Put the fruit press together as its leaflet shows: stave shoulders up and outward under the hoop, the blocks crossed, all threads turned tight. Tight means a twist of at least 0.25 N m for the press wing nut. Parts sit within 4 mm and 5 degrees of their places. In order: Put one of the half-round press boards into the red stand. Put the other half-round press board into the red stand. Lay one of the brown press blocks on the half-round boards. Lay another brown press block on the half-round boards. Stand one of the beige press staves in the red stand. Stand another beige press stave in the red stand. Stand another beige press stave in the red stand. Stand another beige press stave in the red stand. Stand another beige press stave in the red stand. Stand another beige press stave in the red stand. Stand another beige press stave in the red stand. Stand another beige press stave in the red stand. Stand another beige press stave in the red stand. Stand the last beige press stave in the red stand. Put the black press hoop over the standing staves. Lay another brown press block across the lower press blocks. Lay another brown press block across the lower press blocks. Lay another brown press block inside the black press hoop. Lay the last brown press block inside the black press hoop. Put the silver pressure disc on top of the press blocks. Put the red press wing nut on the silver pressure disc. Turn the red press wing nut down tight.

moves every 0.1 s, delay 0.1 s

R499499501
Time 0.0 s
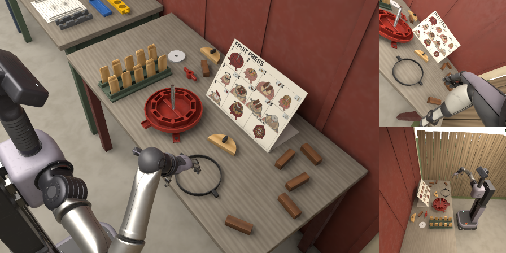C551 R494742399500600500580500561081t513490603i518589604m503590605r489590602e452741327

R499497501
R499491501e500492500
R500482501e500483500
R500473501e501475501
R499470501e501473501
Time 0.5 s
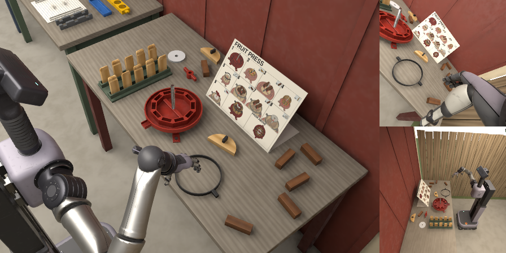C551 R494739399500600500579500561081t513490603i518589604m503590605r489590602e452739327

R499470501e501473501
R499473501e500474500
R499474501e500474500
R499474501e499475500
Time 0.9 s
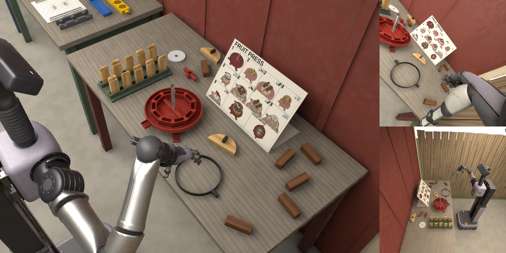C551 R494728399500600500579500561081t513490603i518589604m503590605r489590602e453727328

R499476501e499476499
R500483501e497479498
R500491501
hold
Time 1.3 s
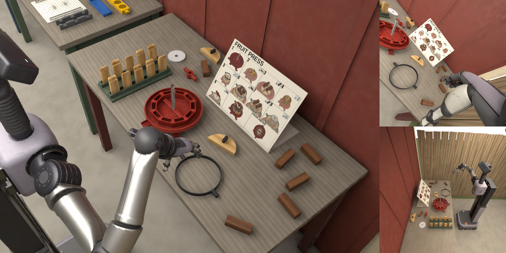C551 R494720399500600500579500561081t513490603i518589604m503590605r489590602e452719327

hold
hold
B501501500
B504503501
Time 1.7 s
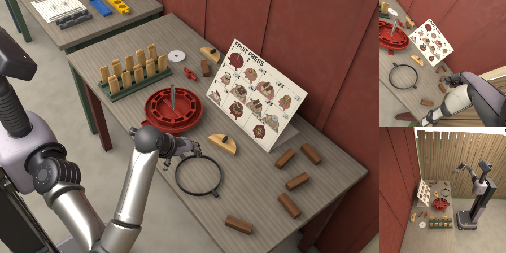C551 R494720399500600500579500561081t513490603i518589604m503590605r489590602e452719327

B510507503
B516512505
B521517506
B527521508
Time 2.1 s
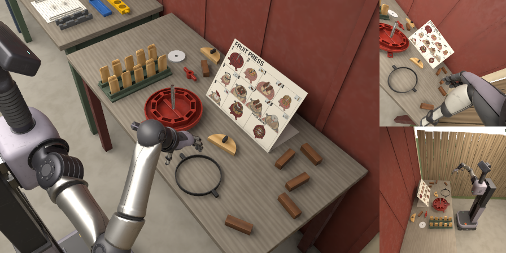C551 R496720407500600500579500562081t513490603i518589604m503590605r489590602e455719336

B532525510
B536529511
B540532512
B545535513
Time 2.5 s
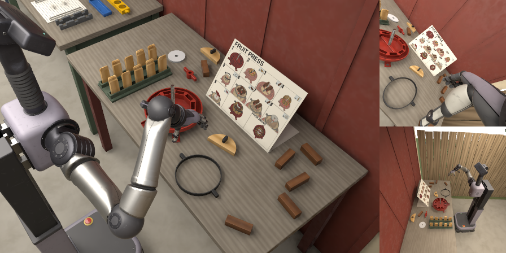C551 R500720427500600500577500564081t513490603i518589604m503590605r489590602e460719351

B548537514
B551540515
B553542516
B555543517
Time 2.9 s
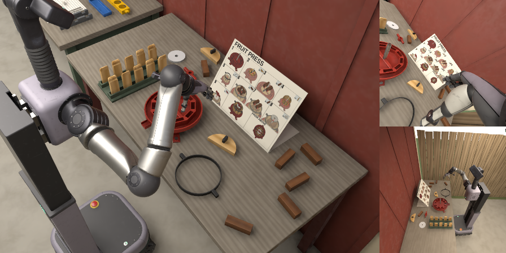C551 R506720464500600500574500568081t513490603i518589604m503590605r489590602e471719389

B556544517
B556545517
B556545517
B556544517
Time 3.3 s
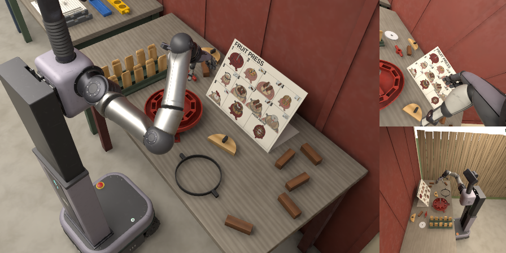C551 R510720496500600500571500571081t513490603i518589604m503590605r489590602e477719416

B555543516
B553541516
B550540515
B547538514
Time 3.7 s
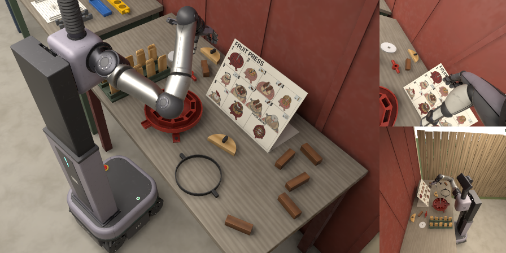C551 R512720537500600500567500575081t513490603i518589604m503590605r489590602e485719458

B544535513
B541531512
B536528511
B531524510
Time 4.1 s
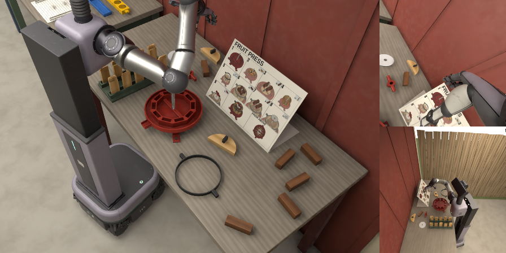C551 R513720564500600500564500577081t513490603i518589604m503590605r489590602e488719485

B526520508
B521516506
B515512504
B509507503
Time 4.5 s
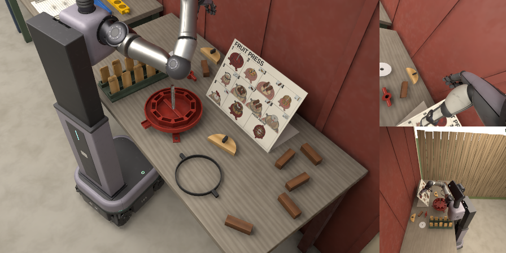C551 R513720578500600500562500578081t513490603i518589604m503590605r489590602e490719498

hold
hold
hold
hold
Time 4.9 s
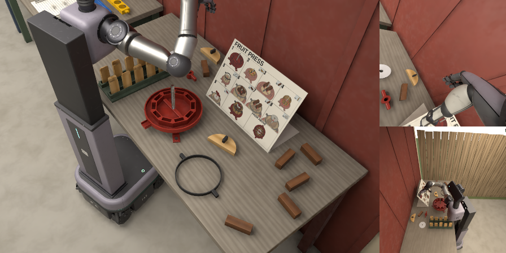C551 R513720579500600500562500578081t513490603i518589604m503590605r489590602e490719500

hold
hold
hold
hold
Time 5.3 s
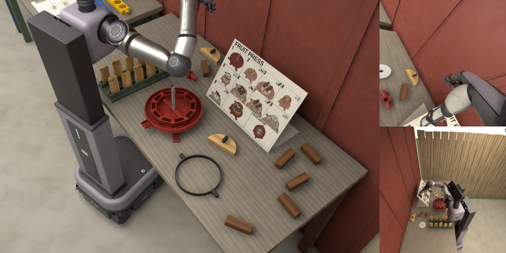C551 R512720579500600500562500578081t513490603i518589604m503590605r489590602e490719500

hold
R502499503502502499500
R507497507505504498500
R513496511509508496500
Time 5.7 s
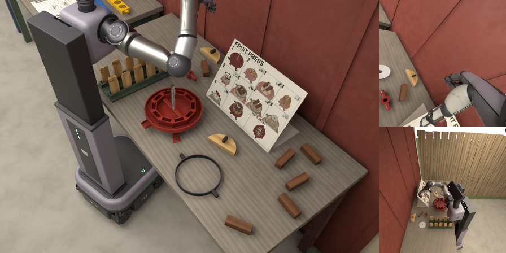C551 R513720580501600502563498577081t513490603i518589604m503590605r489590602e490719500

R519493515513511494500
R524490518517513491500
R529485521522514489500
R532481523526514487500
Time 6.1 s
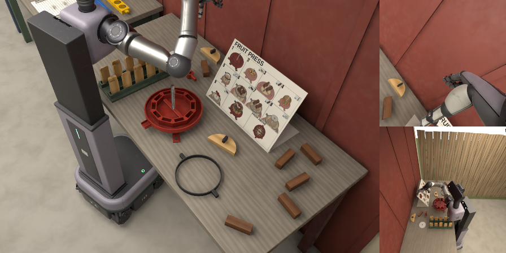C551 R521717585509598517572481567081t513490603i518589604m503590605r489590602e490720500

R532475524530513485500
R529470524532510483500
R523465524534505481500
R514462524535499479500
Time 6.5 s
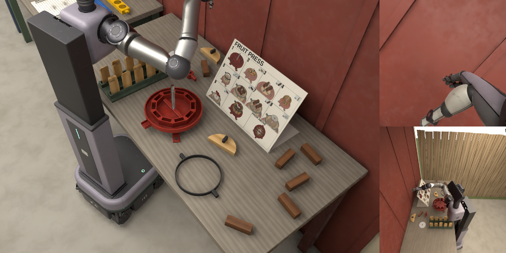C551 R533708594530583547574449544081t513490603i518589604m503590605r489590602e489721499

R501462524534492478500
R487466525531484478500
R473474525525476479500
R460485526518469480500e497503497
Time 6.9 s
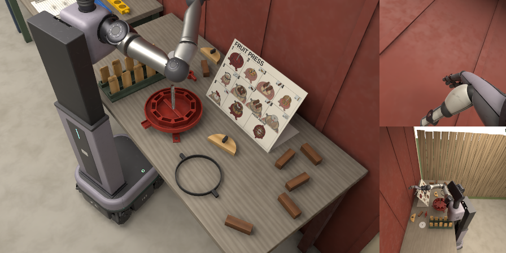C551 R532693605539545581550416523081t513490603i518589604m503590605r489590602e488724497

R451498526509465481500e498500497
R446514525499462481500
R446529523490461481500e503497505
R451543519482462482500e506496508
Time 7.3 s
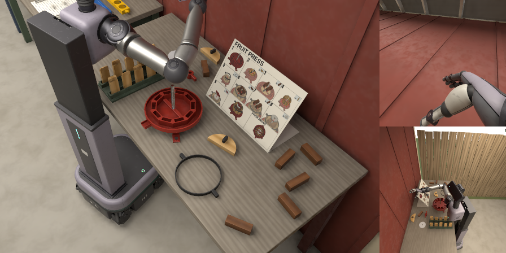C551 R514695614509536593516407534081t513490603i518589604m503590605r489590602e488723497

R460555513475465482500e509494511
R471563506469469482500e511492513
R482567499465473482500e512491516
R492567492463478483500
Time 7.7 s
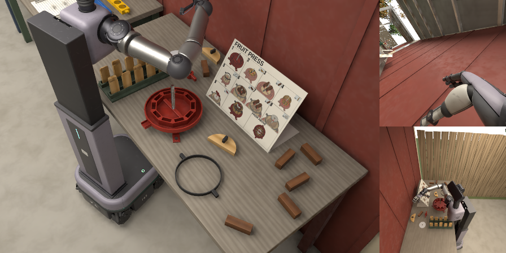C551 R501717616486565575479424562081t513490603i518589604m503590605r489590602e491721501

R502564486462482484500
R509558481463486486500
R513551477465489488500
R515543475468492489500
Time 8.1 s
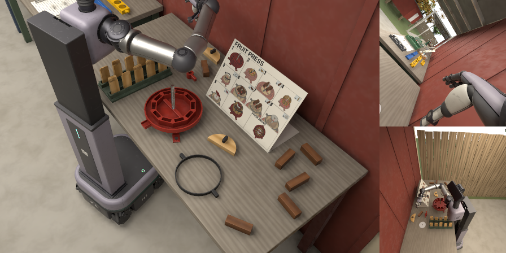C551 R503737610488590542456457579081t513490603i518589604m503590605r489590602e494719506

R515534476472495490500
R515525478476497492500
R512518482481498494500
R508511487486499496500
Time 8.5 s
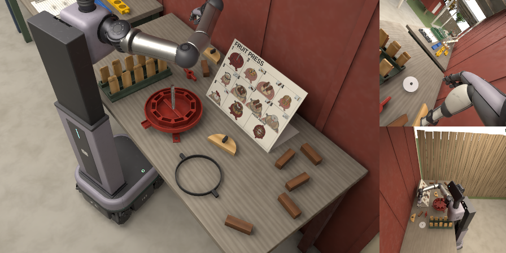C551 R509749600497599510448490585081t513490603i518589604m503590605r489590602e497717510

R504506493492500497500
hold
hold
hold
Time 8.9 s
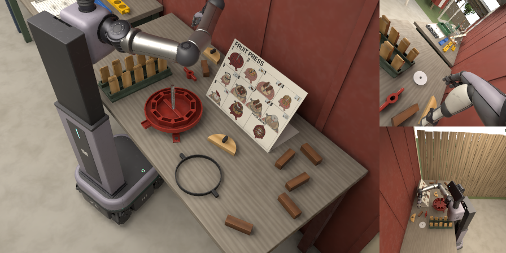C551 R511752597500600500448500585081t513490603i518589604m503590605r489590602e497716511

hold
hold
hold
R498499501
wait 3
R504501509500499500500
R510505518e507490518
R516516530499498500500e512489531
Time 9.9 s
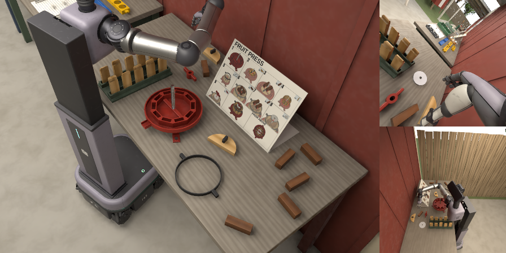C551 R511752599500600500447500585081t513490603i518589604m503590605r489590602e499715514

R521526537499498500500e513490539
R522536540500497500500
R522540540
R521543537500498499500
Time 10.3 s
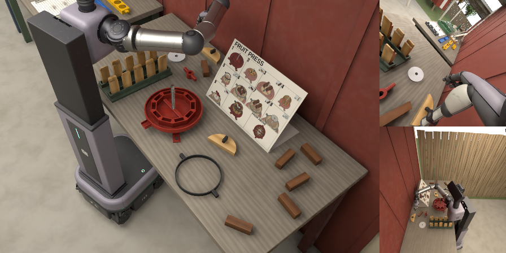C551 R519761611499600500445500583081t513490603i518589604m503590605r489590602e503713529

R520545536500498499500
R518547534500497499500
R517549531
R514551526501498499500
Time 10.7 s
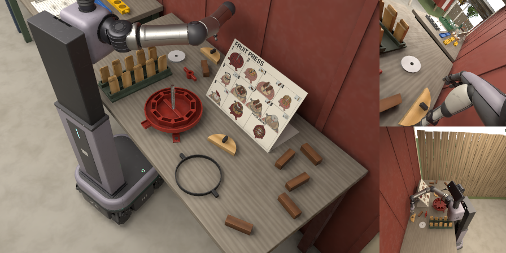C551 R526777624499600499442500582081t513490603i518589604m503590605r489590602e505718547

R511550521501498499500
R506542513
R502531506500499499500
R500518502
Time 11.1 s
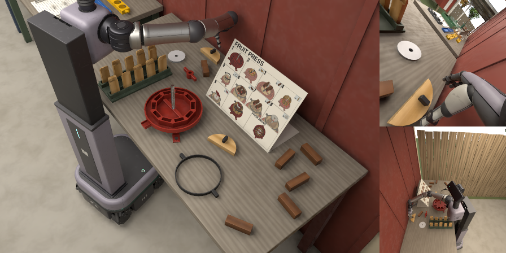C551 R530792630500600500441500580081t513490603i518589604m503590605r489590602e503725558

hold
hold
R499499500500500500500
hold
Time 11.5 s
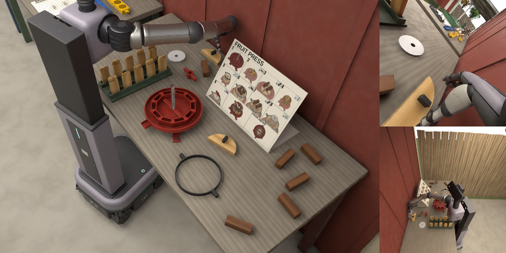C551 R530797631500600500440500580081t513490603i518589604m503590605r489590602e502728561

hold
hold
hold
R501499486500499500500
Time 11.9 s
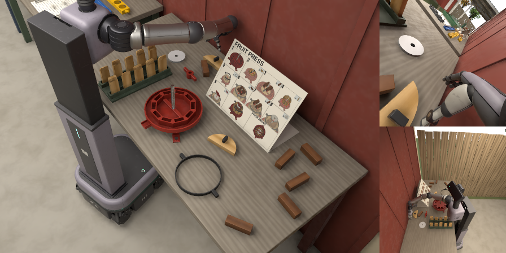C551 R530797631500600500440500580081t513490603i518589604m503590605r489590602e502728561

R504499474501497500500
R506499467501497500500
R505498470500497500500
R503498481500498500500
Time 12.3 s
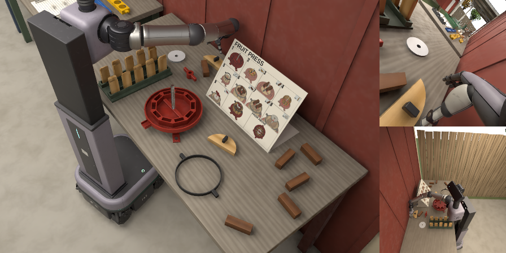C551 R532797624500600500438500579081t513490603i518589604m503590605r489590602e503727555

R501499491
hold
hold
hold
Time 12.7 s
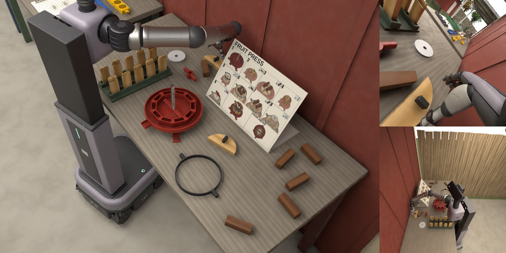C551 R533797619500600500437500578081t513490603i518589604m503590605r489590602e504727551

hold
hold
R499489498497500497500e501495494
R500482495494500495500
R501484491492500494500
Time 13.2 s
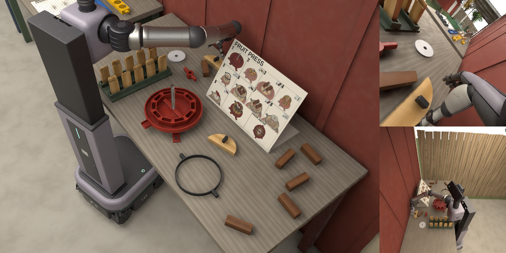C551 R533796619501600499437502578081t513490603i518589604m503590605r489590602e504727551

R501495488492501494500
R501507490494501495500
R500513495496500497500
R500511498
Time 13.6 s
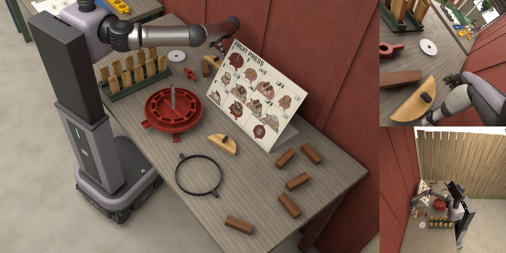C551 R534795615508599490438513578081t513490603i518589604m503590605r489590602e505723548

hold
R499501500500500499500
hold
hold
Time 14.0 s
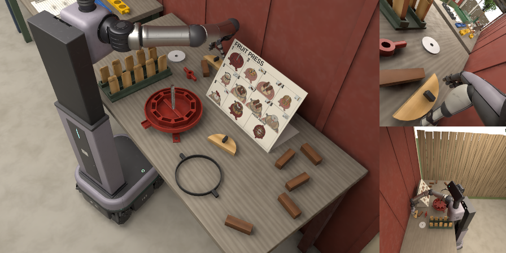C551 R534797615509599489438514577081t513490603i518589604m503590605r489590602e505724549

hold
Rr500499500
Ri501500500m501500500r500483501
Ri502500500r501456489
Rm502500500r502447464
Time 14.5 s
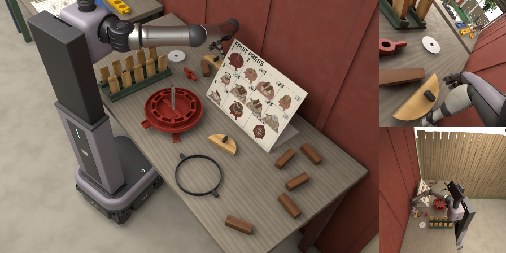C551 R534797615509599489438514577081t513490603i518589604m504590605r490579603e505724549

Rr502464456
Rr501488466
hold
Rr500500495
